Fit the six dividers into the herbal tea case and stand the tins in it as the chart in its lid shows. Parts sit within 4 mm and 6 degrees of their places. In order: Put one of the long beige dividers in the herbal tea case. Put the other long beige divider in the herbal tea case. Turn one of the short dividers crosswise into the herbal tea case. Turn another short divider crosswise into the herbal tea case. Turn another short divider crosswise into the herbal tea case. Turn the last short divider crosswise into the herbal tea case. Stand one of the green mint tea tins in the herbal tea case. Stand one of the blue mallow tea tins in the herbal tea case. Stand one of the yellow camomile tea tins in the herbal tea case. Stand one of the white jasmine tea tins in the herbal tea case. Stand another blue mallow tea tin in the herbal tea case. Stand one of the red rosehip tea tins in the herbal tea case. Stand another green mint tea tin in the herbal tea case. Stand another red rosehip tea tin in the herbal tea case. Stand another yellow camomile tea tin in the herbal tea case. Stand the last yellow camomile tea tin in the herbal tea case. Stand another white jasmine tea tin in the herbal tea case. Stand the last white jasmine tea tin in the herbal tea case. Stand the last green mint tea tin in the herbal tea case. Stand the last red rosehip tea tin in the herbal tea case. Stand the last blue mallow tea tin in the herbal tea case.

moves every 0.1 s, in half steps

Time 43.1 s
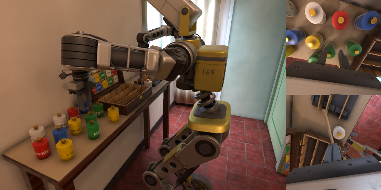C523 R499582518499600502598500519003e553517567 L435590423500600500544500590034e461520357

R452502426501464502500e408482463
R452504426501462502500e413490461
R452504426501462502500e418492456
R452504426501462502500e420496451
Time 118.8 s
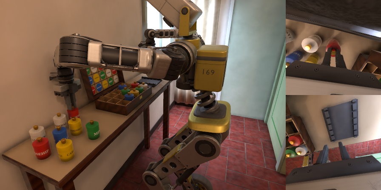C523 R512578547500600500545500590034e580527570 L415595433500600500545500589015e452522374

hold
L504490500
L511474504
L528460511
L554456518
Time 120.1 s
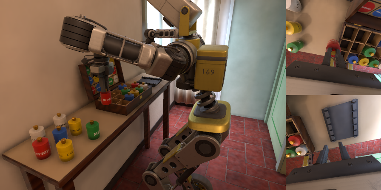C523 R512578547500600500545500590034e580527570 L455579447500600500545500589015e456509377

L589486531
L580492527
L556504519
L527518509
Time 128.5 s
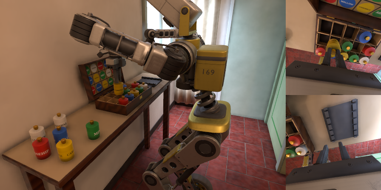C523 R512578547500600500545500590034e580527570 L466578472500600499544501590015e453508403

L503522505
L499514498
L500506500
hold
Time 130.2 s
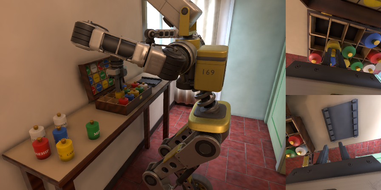C523 R512578547500600500545500590034e580527570 L466591473501600499544500590015e451514406

L500516500
L500510500
hold
hold
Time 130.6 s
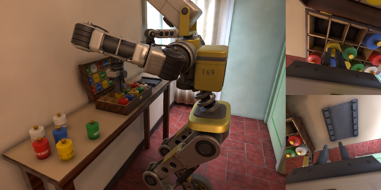C523 R512578547500600500545500590034e580527570 L466593473501600499544500590015e451515406

L500500500
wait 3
L500500500500500500519
hold
hold
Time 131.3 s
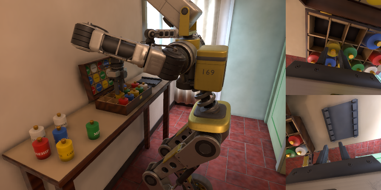C523 R512578547500600500545500590034e580527570 L466593473501600499544500590034e451515406

hold
L500492500
L499470498
L496448488
L488432468500496500500
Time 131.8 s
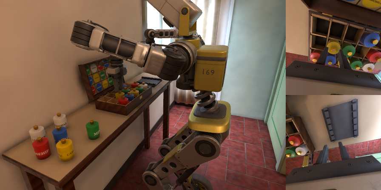C523 R512578547500600500545500590034e580527570 L466587472501600499544500590034e452512404

L480434443500494500500
L473452420500492500500
L469476406500492500500e513496395
L466496401500490500500e516506394
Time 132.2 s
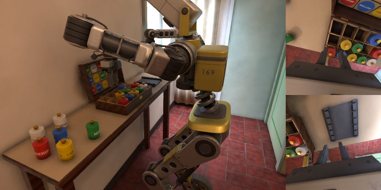C523 R512578547500600500545500590034e580527570 L460577456501600500539500592034e454509385

L465506399500490500500e521518395
L465510399498490501500
L465512399498490501500
L467512398500490500500
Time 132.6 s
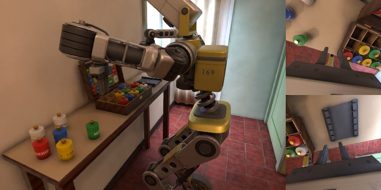C523 R512578547500600500545500590034e580527570 L453578434500600500532500595034e459515363

L465512399500490500500
L465512399498490501500
L465512399498490501500e554544428
L465512399498490501500e558542433
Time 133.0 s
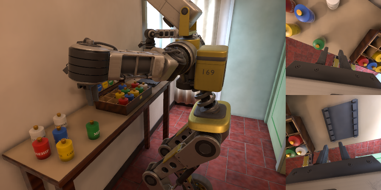C523 R512578547500600500545500590034e580527570 L446581412500600501525499597034e470525344

L465512399498490501500
L465512399497490499500
L464512397498490501500
L462512398498490501500
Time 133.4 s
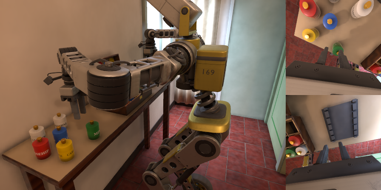C523 R512578547500600500545500590034e580527570 L438584391500600500518500598034e482535334

L464514402498490501500
L469516411500492500500
L475518428500494500500
L486522458498496501500
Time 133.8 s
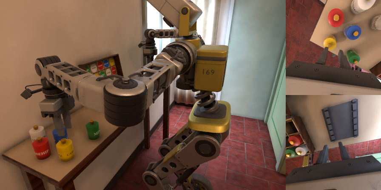C523 R512578547500600500545500590034e580527570 L432587371501600501512499599034e490541329

L493522486
L498514496
hold
hold
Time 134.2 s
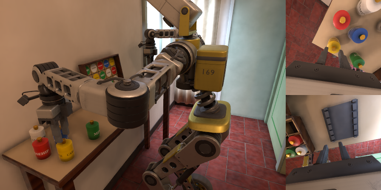C523 R512578547500600500545500590034e580527570 L431590369500600500512500599034e491542329

hold
L498508501
L498518501
L498524501
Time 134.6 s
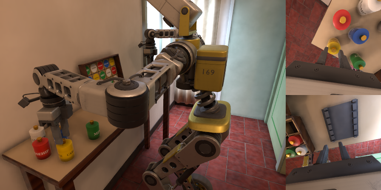C523 R512578547500600500545500590034e580527570 L431593370500600500512500599034e491542329

L498522501
L500514500
L500504500
hold
hold
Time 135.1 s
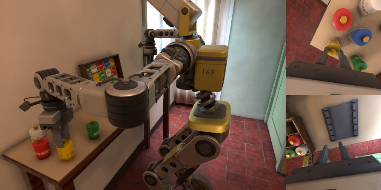C523 R512578547500600500545500590034e580527570 L431595370500600500512500599034e491541329

L500500500500500500466
hold
hold
hold
L500488500
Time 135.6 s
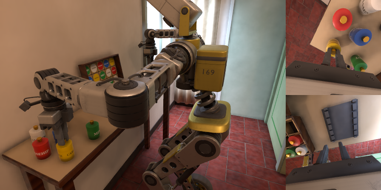C523 R512578547500600500545500590034e580527570 L431595370500600500512500599015e491541329

L501466502
L503440514
L508420534
L515420557
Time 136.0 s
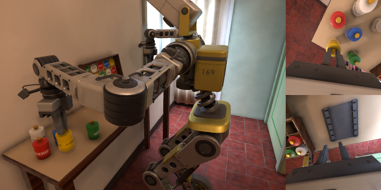C523 R512578547500600500545500590034e580527570 L431584373500600500512500599015e489540330

L523434578
L527454594500502500500
L529472602e456452533
L530484606502502499500
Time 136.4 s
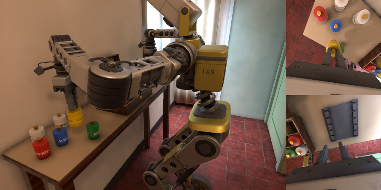C523 R512578547500600500545500590034e580527570 L437573392500600499513501599015e479532335

L530490606502502499500
L531496607
L530494608502502499500
L530494608e450448574
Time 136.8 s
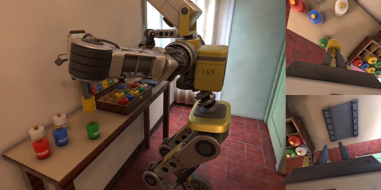C523 R512578547500600500545500590034e580527570 L444571415500600500514500599015e468521347

L530494610500502500500e453446584
L530494610e456452591
L530494608503502501500e462462595
L530494608503502501500e470466596
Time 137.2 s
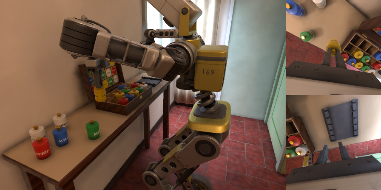C523 R512578547500600500545500590034e580527570 L449570435500600499515501599015e459510367

L530494608502502499500e476470604
L530494608502502499500e482476607
L530494608e488482606
L530494608503502501500e496488607
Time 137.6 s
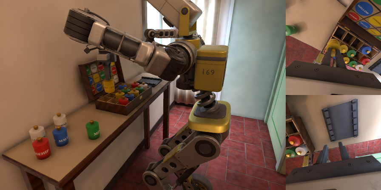C523 R512578547500600500545500590034e580527570 L457569461500600499516501599015e455505390

L530494608502504499500e504490607
L531494607
L529492606501502502500
L530494606501502502500
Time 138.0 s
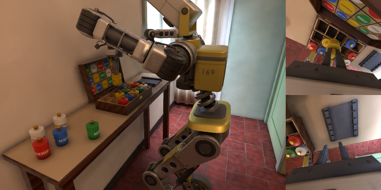C523 R512578547500600500545500590034e580527570 L463567482501600500518500598015e457504413

L530496608
L529502606
L528512605500502500500e548522601
L526530592
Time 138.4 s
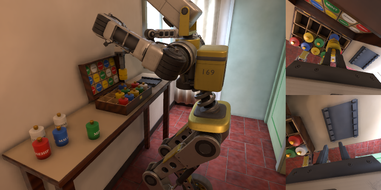C523 R512578547500600500545500590034e580527570 L470568507500600499519501598015e465508436

L521552572503502501500
L509560545
L501550520
L497532504
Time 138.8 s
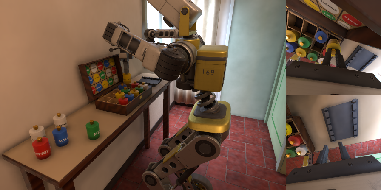C523 R512578547500600500545500590034e580527570 L473579518500600500520500598015e470516446

L499516498
L499506498
hold
hold
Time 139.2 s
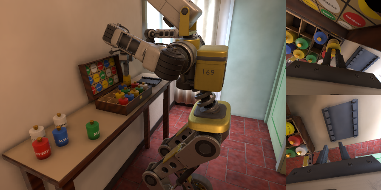C523 R512578547500600500545500590034e580527570 L473581518500600500520500598015e470517446

hold
L499502498
L498508496
L498516496
L499520498
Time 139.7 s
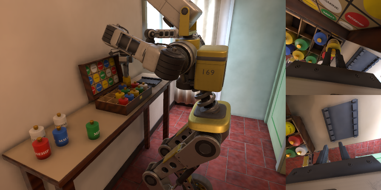C523 R512578547500600500545500590034e580527570 L473584518500600500520500598015e469517446

L500522500
L500522500
L500522500
L500520500
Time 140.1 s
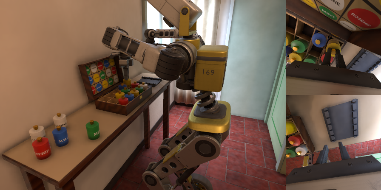C523 R512578547500600500545500590034e580527570 L473588518500600500520500598015e469520446

L500520500
L500520500
L500518500
L500516500
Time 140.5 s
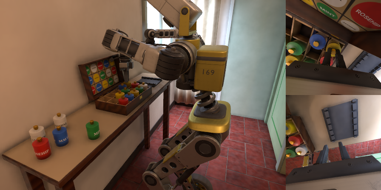C523 R512578547500600500545500590034e580527570 L473592518500600500520500598015e468522447

L500510500
hold
L500502500
hold
L500502500500500500519
hold
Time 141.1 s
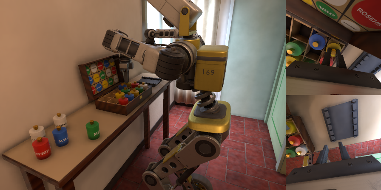C523 R512578547500600500545500590034e580527570 L473593518500600500520500598031e468523447

hold
hold
L500496500
L499476498
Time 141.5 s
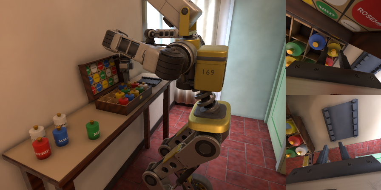C523 R512578547500600500545500590034e580527570 L473593518500600500520500598034e468523447

L497452495
L488434477
L479428453e479448453
L466444428500502500500e467448429
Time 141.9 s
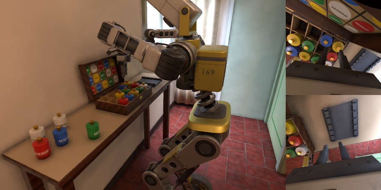C523 R512578547500600500545500590034e580527570 L469579511500600501520499598034e466515441

L460468411
L456490403497502499500
L453502403497502499500
L453508403
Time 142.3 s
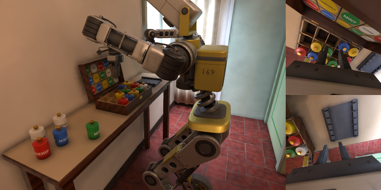C523 R512578547500600500545500590034e580527570 L460577490500600500522500598034e457509422

L452510403500502500500
L450512404500504500500e480502407
L448512405e487504412
L445510407e492508412
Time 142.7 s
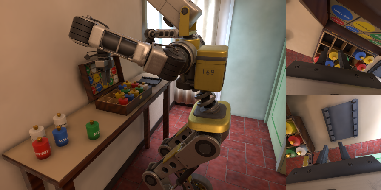C523 R512578547500600500545500590034e580527570 L449579469500600501524499597034e452510401

L443510408498502501500e496516415
L440512411e501516421
L438512412499502498500e505516426
L435510414499502498500
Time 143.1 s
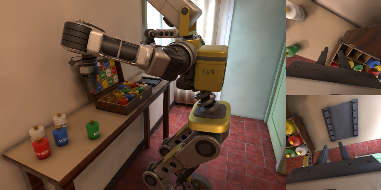C523 R512578547500600500545500590034e580527570 L436581450500600500525500597034e452513383

L433510415498502501500
L432512418498502501500
L430512419
L430512419500502500500e511518459
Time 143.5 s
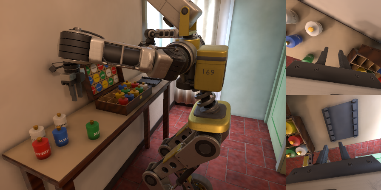C523 R512578547500600500545500590034e580527570 L421584432500600500527500596034e454518371

L430512419e509514469
L434512426501502502500e506514477
L443516435498502501500
L464522460498502501500
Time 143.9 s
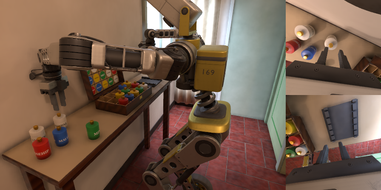C523 R512578547500600500545500590034e580527570 L408587417500600500528500596034e456521365

L485524483
L496516496
hold
hold
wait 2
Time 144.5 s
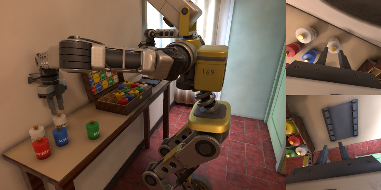C523 R512578547500600500545500590034e580527570 L407590416500600500528500596034e456523365

L501508502
L501518502
L499524503
L499522503
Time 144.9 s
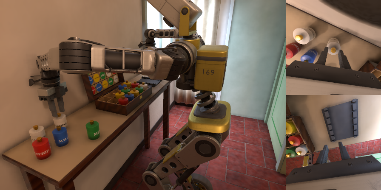C523 R512578547500600500545500590034e580527570 L407593416500600500528500596034e455524365

L500514500
hold
L500500500
hold
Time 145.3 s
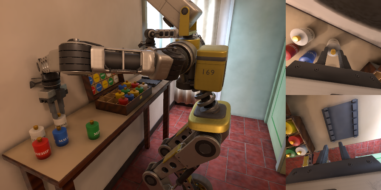C523 R512578547500600500545500590034e580527570 L407595417500600500528500596034e455525365

L500500500500500500466
hold
hold
hold
L501496502
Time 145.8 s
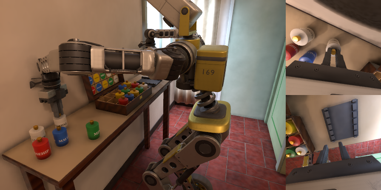C523 R512578547500600500545500590034e580527570 L407595416500600500528500596015e455525365

L505480506
L513462518
L532454538
L551456557e500474513
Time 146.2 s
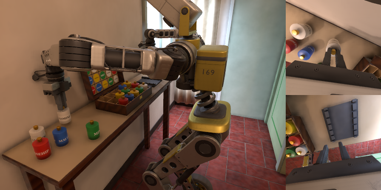C523 R512578547500600500545500590034e580527570 L412587422500600500528500596015e455522366

L563462572e498468523
L568468578
L571474579
L571478579
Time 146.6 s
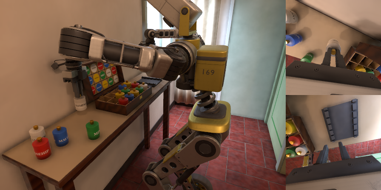C523 R512578547500600500545500590034e580527570 L426581439500600499528501596015e454516372

L571480579
L569478580e494472555
L569478580e497470562
L572478581e499472565
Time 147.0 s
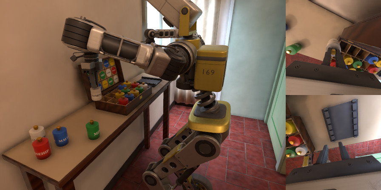C523 R512578547500600500545500590034e580527570 L442576456500600499528501596015e453511384

L572480581e501476569
L569478580e504478572
L569478580e509480576
L571480579e514480578
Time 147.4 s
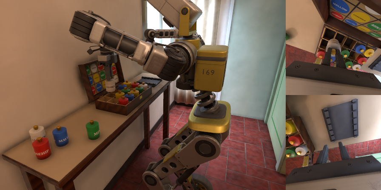C523 R512578547500600500545500590034e580527570 L457572473500600499528501596015e454506400

L572480581e518482580
L572484581e523486582
L569494580e526492583
L568506578e530500581
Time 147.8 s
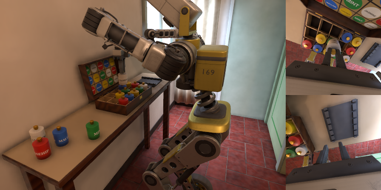C523 R512578547500600500545500590034e580527570 L472569490500600499528501596015e459503418

L556530564
L540550545
L519550524
L505538506
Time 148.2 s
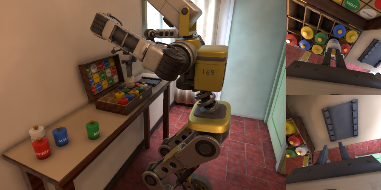C523 R512578547500600500545500590034e580527570 L479579499500600499528501596015e462507430

L500522500
L499512498
hold
hold
hold
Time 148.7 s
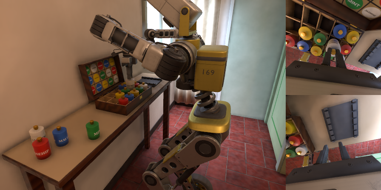C523 R512578547500600500545500590034e580527570 L479581498500600500528500596015e462508431

L500502500
L498508501
L500516500
L500520500
